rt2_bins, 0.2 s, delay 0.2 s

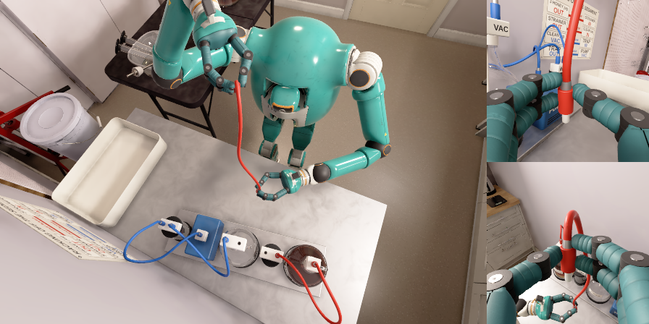R 443 -29 639, 68 63 -37, 68 -73 -1, 8, tips 0 -13 145, 12 11 146, -12 13 146. L 507 33 197, 62 -77 15, -79 -61 9, 8, tips 0 12 145, 12 -13 146, -12 -15 147. Base. Camera 746 148 1006, -35 -24 -90, -37 92 -10

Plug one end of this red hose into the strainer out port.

0 141 131 118 130 127 121 255 128 128 128 128 128 128 128 128 128 135 139 149 129 128 138 255 128 128 128 128 128 128 128 128 128 128 128 128
